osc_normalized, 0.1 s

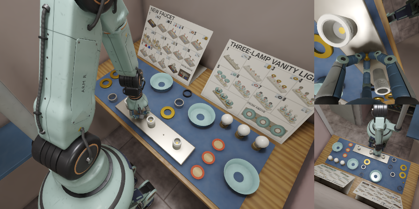R 269 94 54, 0 0 -100, -51 86 0, 10, tips 0 -12 146, 12 7 146, -12 7 146. Base. Camera 41 -279 743, 39 42 -82, 69 -72 -4

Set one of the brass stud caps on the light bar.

[0.000, 0.000, 0.000, 0.000, 0.000, 0.000, 0.80, 0.000, -0.014, 0.001, 0.008, 0.006, 0.001, -0.014, 0.007, 0.000, 0.000, 0.000, 0.000]
